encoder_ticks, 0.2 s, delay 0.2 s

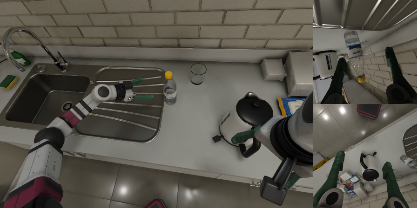R joints 111 2 12 -156 115 -154, 518 44 366, 0 0 -100, 0 100 0, 100. L joints -2 65 68 -66 32 121, 494 525 129, 85 -9 -52, 13 99 4, 100. Torso joints 839. Camera 332 88 741, 21 47 -86, 81 -58 -12
3310,2071,2181,278,3360,298,100,2026,2783,2822,1294,2412,3422,100,839

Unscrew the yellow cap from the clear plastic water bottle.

3306,2071,2191,278,3365,301,100,2076,2752,2842,1213,2437,3492,100,839
